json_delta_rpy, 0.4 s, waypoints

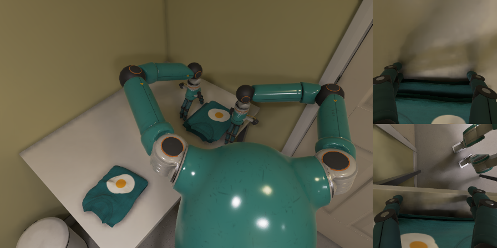R 428 -13 799, -1 0 -100, -90 44 1, 126, tips 0 -74 146, 12 73 147, -12 73 147. L 557 200 799, 0 0 -100, 82 -58 0, 126, tips 0 74 146, 12 -73 147, -12 -72 147. Base. Camera -293 143 1646, 66 7 -75, 11 -99 1

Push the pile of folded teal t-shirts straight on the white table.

{"right": {"position": {"x": 1.6, "y": 3.3, "z": 0.0}, "thumb": {"thumb_x": 0.0, "thumb_y": 0.1, "thumb_z": 0.1}, "index": {"index_x": 0.0, "index_y": -0.1, "index_z": 0.1}, "middle": {"middle_x": 0.0, "middle_y": -0.1, "middle_z": 0.1}}, "left": {"position": {"x": -4.9, "y": -8.0, "z": -0.1}, "thumb": {"thumb_x": 0.0, "thumb_y": -0.1, "thumb_z": 0.1}, "index": {"index_x": 0.0, "index_y": 0.1, "index_z": 0.1}, "middle": {"middle_x": 0.0, "middle_y": -0.1, "middle_z": 0.3}}, "base": {"forward": -0.1, "left": 0.0, "turn_left": 0.0}}
